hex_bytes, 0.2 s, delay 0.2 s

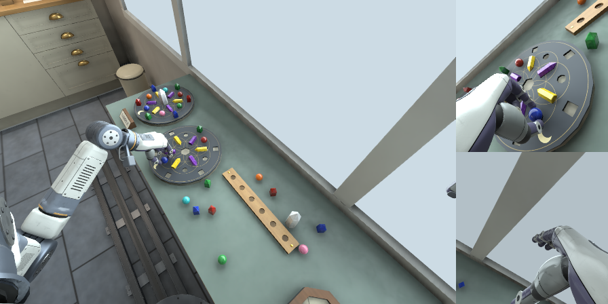R 338 237 155, 0 100 0, 81 0 59, 96, tips 15 -12 123, 21 106 124, 4 106 125, -13 107 122, -28 104 102. L -232 595 425, 4 100 3, -81 5 -59, 11, tips 15 -29 124, 15 -64 125, 7 -45 63, -10 -43 56, -22 -42 51. Camera 632, 0 79 61, 100 1 0

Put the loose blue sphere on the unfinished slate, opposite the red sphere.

8008008008008008000008008008008008008008008008008008008008008008008008007E9800800800E177F485B80D7F37A480E800800800800800800800800800
